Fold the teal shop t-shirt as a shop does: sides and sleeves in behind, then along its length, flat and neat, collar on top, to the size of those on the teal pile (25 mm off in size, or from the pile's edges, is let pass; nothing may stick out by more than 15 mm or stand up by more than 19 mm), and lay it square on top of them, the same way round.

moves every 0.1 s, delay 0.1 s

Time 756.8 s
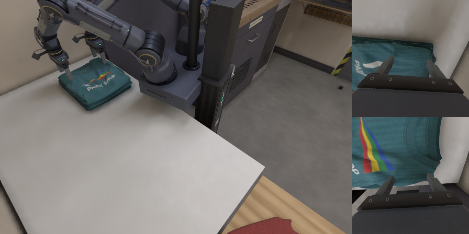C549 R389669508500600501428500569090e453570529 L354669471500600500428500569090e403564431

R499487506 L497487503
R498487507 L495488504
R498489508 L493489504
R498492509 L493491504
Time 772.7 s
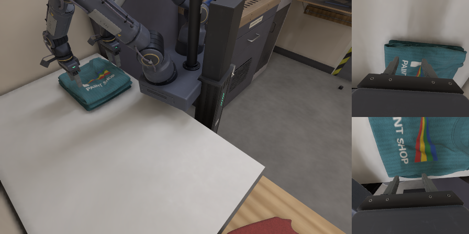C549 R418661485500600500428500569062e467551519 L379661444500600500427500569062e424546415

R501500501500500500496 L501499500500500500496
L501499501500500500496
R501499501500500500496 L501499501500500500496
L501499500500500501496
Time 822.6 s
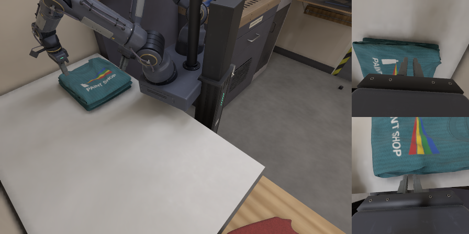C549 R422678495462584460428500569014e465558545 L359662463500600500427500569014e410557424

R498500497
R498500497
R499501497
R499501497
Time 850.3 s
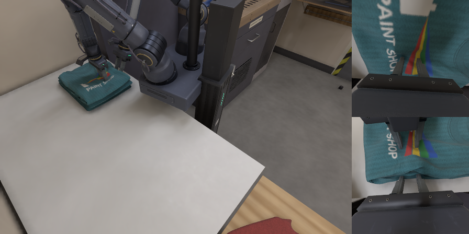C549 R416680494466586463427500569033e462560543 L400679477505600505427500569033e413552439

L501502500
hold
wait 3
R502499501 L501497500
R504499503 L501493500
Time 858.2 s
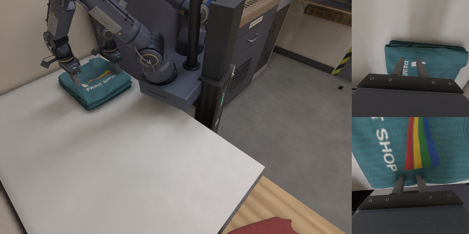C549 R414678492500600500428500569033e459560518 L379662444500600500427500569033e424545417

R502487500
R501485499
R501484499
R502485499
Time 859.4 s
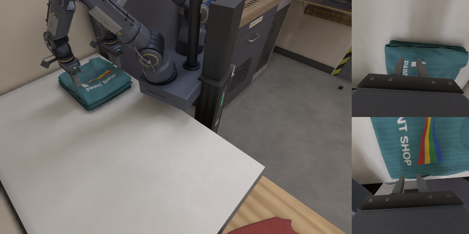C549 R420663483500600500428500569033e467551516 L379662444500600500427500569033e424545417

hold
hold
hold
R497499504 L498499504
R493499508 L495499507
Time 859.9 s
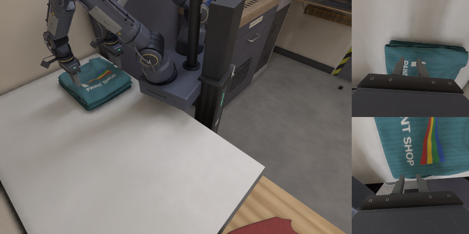C549 R421663482501600500428500569033e468550515 L379662444500600500427500569033e424545417

R490499511 L492499510
R488499512500499501500 L490499511
R487498514 L489499512
R486498515 L488499513
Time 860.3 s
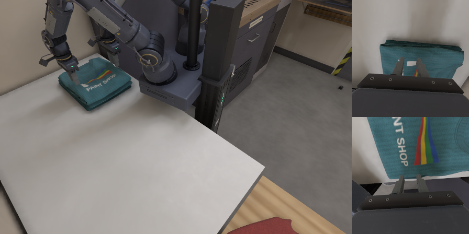C549 R417662486500600500427500569033e466551518 L376662448500600500428500569033e422546419

R485498516 L488499513
R484499515 L488498513
R484499516 L487498514
R485499515 L487499513
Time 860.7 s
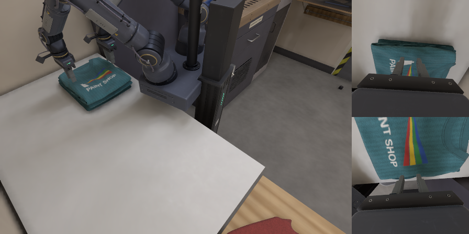C549 R410662493500600500427500568033e464554521 L370662453500600500428500569033e418549422

R486498514 L488499512
R488498512 L490499511
R490499511 L492499510
R492499509 L493499508
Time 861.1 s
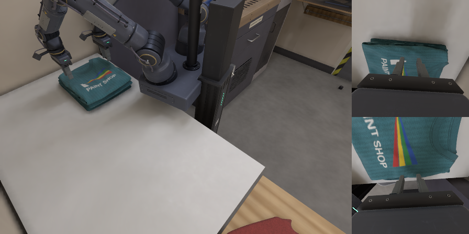C549 R403662498500600500427500568033e462557525 L365662458500600500427500569033e414552425

R496499505
R499499502 L500499502
hold
hold
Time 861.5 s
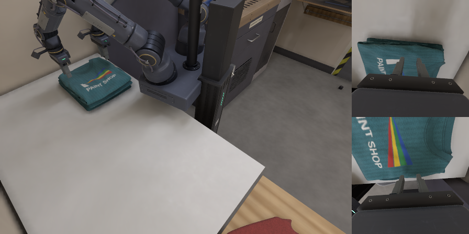C549 R401662501500600500427500568033e461558526 L363662461500600500427500569033e413553426

R500499498500500501500 L500500496502501499500
R499499495499500502500 L500501491504501497500
R498499492 L500503488506500496500
R498499492498500501500 L500504488506500495500
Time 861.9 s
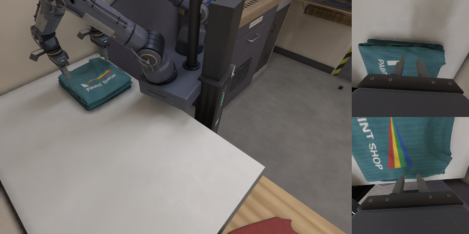C549 R400662500498600499427499568033e461558525 L362662458503600504428500570033e412554424

R497500491498500502500 L500505488506500494500
R497500491498501502500 L500505489506500494500
R498500490498500502500 L500505488506500495500
R497499490498500502500 L500506487507500495500
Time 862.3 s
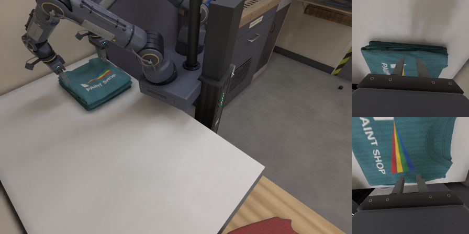C549 R398662496496600497428499569033e460559524 L361665453512599513428500569033e410558418

R497500489498500502500 L501507488507500494500
R496500488497500502500 L501508488507500493500
R496500489497500502500 L501508489506500494500
R495499489498500503500 L501509489507500494500
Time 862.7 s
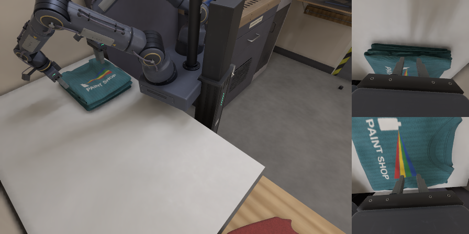C549 R396662491493600493427500569033e459560523 L361668447521595522428499569033e408564412

R496500488498500503500 L502511489507500493500
R496500487497500503500 L501512489507500494500
R495500488497500503500 L502511492506500495500
R495500488497500502500 L503510495504500496500
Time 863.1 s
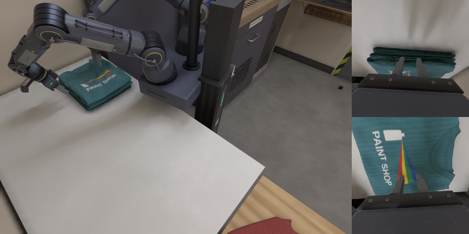C549 R393662485489599490428499569033e459560522 L361673443529590532428499569033e405572407

R496500487497500502500 L503511498503500497500
R495500487497500503500 L503510499502500498500
R495501487497500504500 L502509500502500498500
R495502487497500503500 L502507501
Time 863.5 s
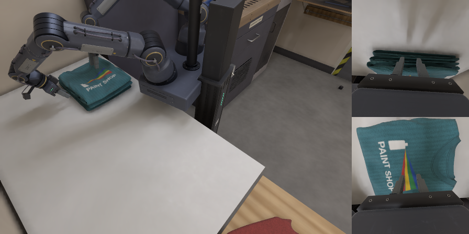C549 R391663480486598486427500569033e457562520 L362678442533587536428499569033e403578405

R495502486497500503500 L503503501
R495501486496500503500 L504500502
R495501486496500503500 L504499503
R496502488497500503500 L505499505
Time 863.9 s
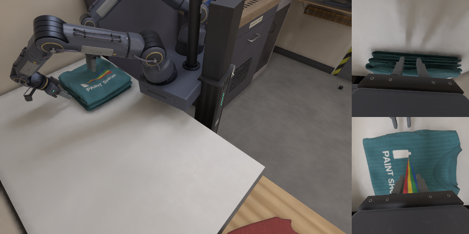C549 R388664474482596481428500569033e456564518 L362680442534587536428499569033e402580405

R496502488497500503500 L506499506
R496501489497500503500 L506499505
R496501491498500503500 L505499505
R496502492498500502500 L505499505
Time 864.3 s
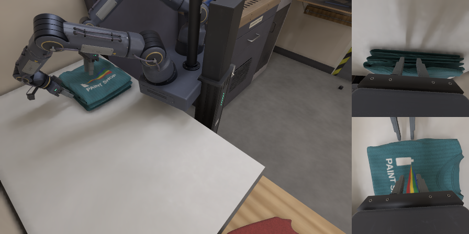C549 R386665469478595477428500569033e455566517 L364680444534587536428499569033e402579405

R496502492 L505499504
R497501493499500501500 L505499503
R498500494499500502500 L505499504
R498500495 L504499504
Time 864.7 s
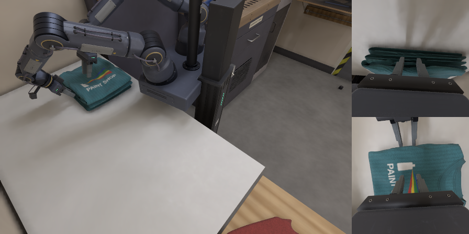C549 R383666465476594475428500569033e454568515 L366680446534587536428499569033e402578405

R499501495499500501500 L504499504
R499501495499500501500 L504499503
R499500496499500501500 L504499503
R499499497 L504499503
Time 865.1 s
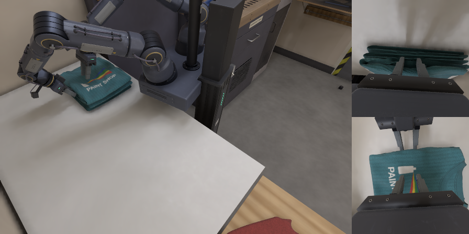C549 R382666463474593474428499569033e453569514 L367680447534587536428499569033e403577406

R499500498
R500500498 L503499502
R500500499499500501500
R501499500
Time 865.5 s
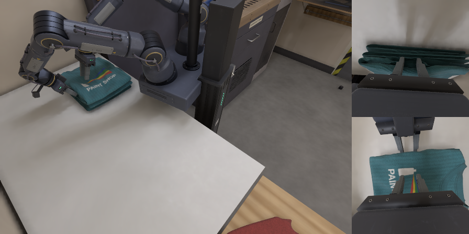C549 R381667462474593474428499569033e453570514 L368680448534587536428499569033e403577406

R502499501500500500500
hold
R501499500
hold
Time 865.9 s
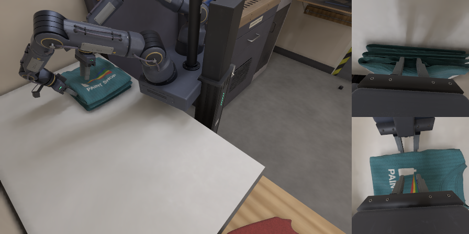C549 R381667462474593473428499569033e453570514 L368680448534587536428499569033e403577406

R498499497
R495499493499500501500
R494500491
R493500491
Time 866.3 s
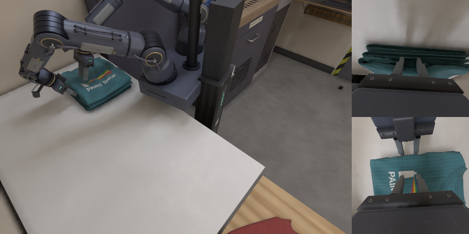C549 R380667460473592473428500569033e452571513 L368680448534587536428499569033e403577406

R492501490499500500500
R492501491
R493503492
R494503492
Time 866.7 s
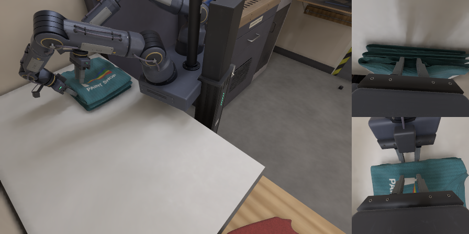C549 R376668456474592472428500569033e451576510 L368680448534587536428499569033e403577406

R495504492
R495505493
R497507495
R498507497
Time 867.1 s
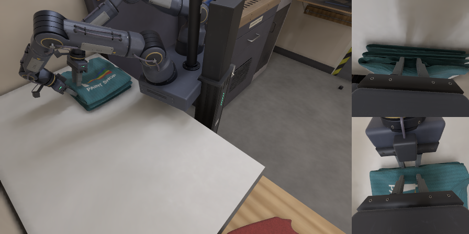C549 R373670453474592472428500569033e449581507 L368680448534587536428499569033e403577406

R500507499
R501508500
R502508501
R502508502
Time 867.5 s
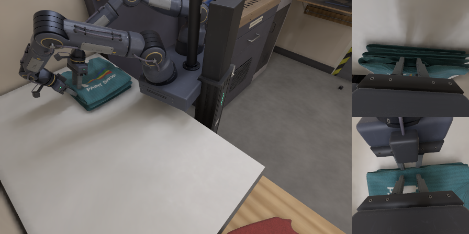C549 R372674452473592472428500569033e448584506 L368680448534587536428499569033e403577406

R503507502
R503506502
R503503502
hold
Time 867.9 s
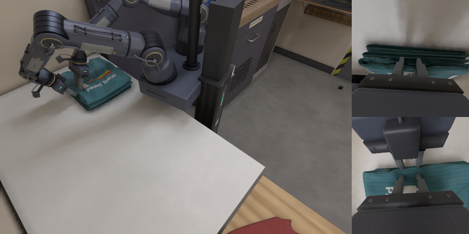C549 R373677453473592472428500569033e448585506 L368680448534587536428499569033e403577406

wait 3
R501500500
R501502500500500501500
hold
R502502500
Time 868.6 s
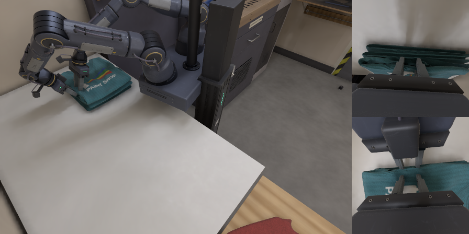C549 R373677453473592472428500569033e448585506 L368680448534587536428499569033e403577406

R501502500
R501502500
R501502500
R501503500
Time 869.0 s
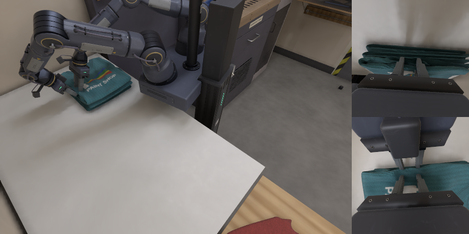C549 R373677453472592472428500569033e448585506 L368680448534587536428499569033e403577406

hold
hold
R501503500
hold
hold
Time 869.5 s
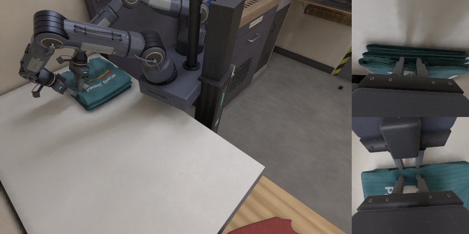C549 R372678453473592472428500569033e448586506 L368680448534587536428499569033e403577406

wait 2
R502500500
R502497500
R502494500500499500500
R502491500
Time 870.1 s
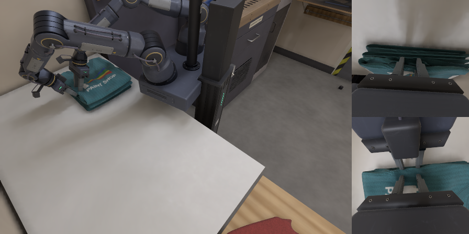C549 R373677453473592472428500569033e448585506 L368680448534587536428499569033e403577406

R503490502
R504489503501500499500
R505490505503500497500
R507492506505500496500
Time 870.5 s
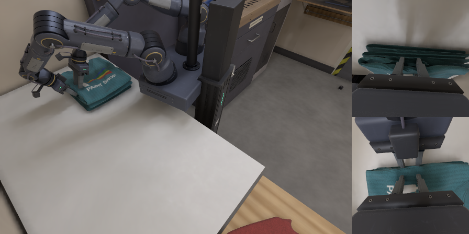C549 R374673454474593473427500568033e448583507 L368680448534587536428499569033e403577406

R509496508506500495500
R509500509506500495500
R508505508505500495500
R507507507503500497500
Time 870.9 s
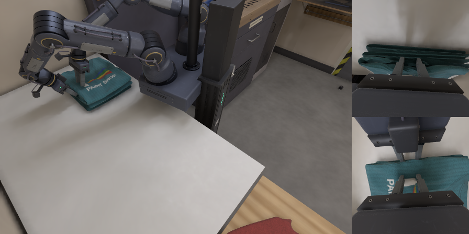C549 R377672457481596480427500568033e449582505 L368680448534587536428499569033e403577406

R506507505502500498500
R504507503
R503508502500500500500
R502508502
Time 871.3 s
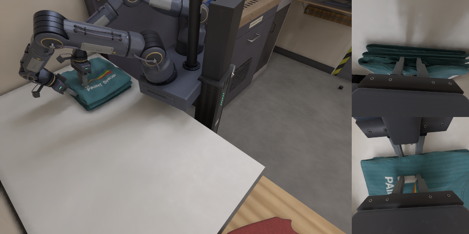C549 R378676458484597483427500568033e449583504 L368680448534587536428499569033e403577406

R502507502
R502506501
hold
hold
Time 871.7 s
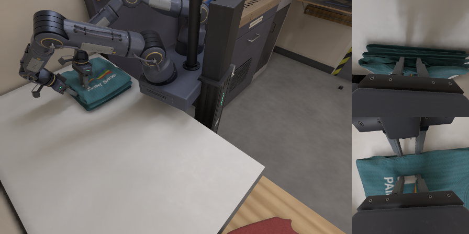C549 R378678459484597482427500569033e448585504 L368680448534587536428499569033e403577406

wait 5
R502502501501501500500
R501503501
hold
R502503500
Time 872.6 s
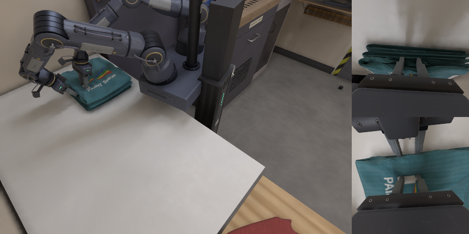C549 R378679459484597483428500569033e448585504 L368680448534587536428499569033e403577406

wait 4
R502499501
R502495501
R502492501
R502489501
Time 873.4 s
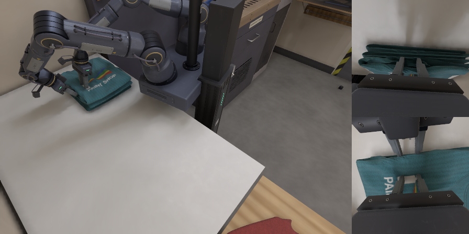C549 R378678459484597483428500569033e448584504 L368680448534587536428499569033e403577406

R503488501
R504490502501499500500
R505490504502499499500
R506492506503500498500
